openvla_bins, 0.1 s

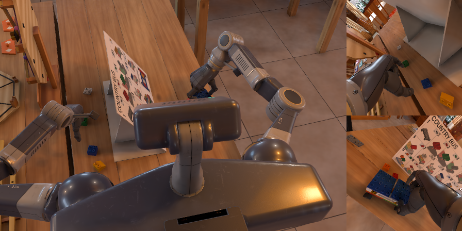R 109 -68 1379, 4 63 77, -90 35 -24, 33, tips 15 12 112, 16 77 107, 6 45 63, -11 43 56, -22 42 51. L -326 44 1289, 0 64 77, 3 77 -64, 48, tips 15 -3 124, 15 -90 125, 6 -43 74, -10 -40 66, -21 -39 59. Base. Camera 1129, 0 -64 -77

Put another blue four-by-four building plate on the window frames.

128 129 129 128 128 128 48 128 128 128 128 128 128 128 128 128 128 128 128 128 128 128 128 128 128 128 128 128 130 128 128 128 128 128 128 128 128 128 128 128 128 128 128 128 128 128 128
